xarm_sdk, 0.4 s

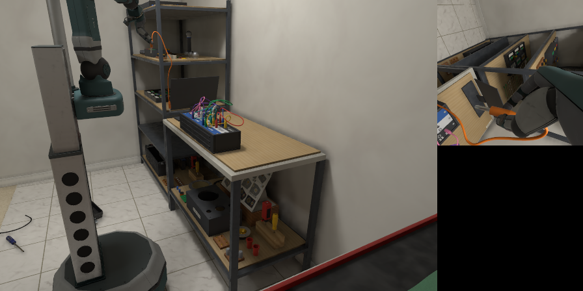R 375 330 1317, 59 -10 -80, -4 99 -15, 1, tips 16 35 124, 16 57 125, 7 45 63. Base. Camera -4 -1337 1339, 40 85 -35, 90 -43 0
arm.set_servo_cartesian([374.7, 330.4, 1317.0, -169.3, 35.5, -171.4])
arm.set_gripper_position(11)
arm.move_thumb(15.6, 34.8, 123.6)
arm.move_index(16.2, 57.2, 125.2)
arm.move_middle(6.7, 45.0, 62.5)
base.move(0.0, 0.0, 0.0)

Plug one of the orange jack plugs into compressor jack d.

arm.set_servo_cartesian([374.7, 330.2, 1317.2, -169.2, 35.6, -171.5])
arm.set_gripper_position(3)
arm.move_thumb(17.5, 56.4, 115.4)
arm.move_index(20.1, 35.9, 115.7)
arm.move_middle(6.6, 44.6, 63.3)
base.move(-0.1, 0.0, 0.0)
